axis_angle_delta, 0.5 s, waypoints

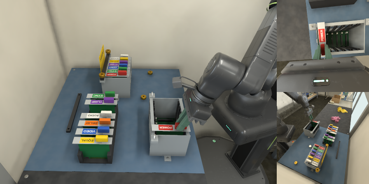R 443 100 147, 33 -12 -94, -33 -94 0, 12. Camera 713 471 650, -25 -72 -64, -95 32 1

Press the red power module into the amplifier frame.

position: -0.1 -0.1 -2.4; gripper: 0.0
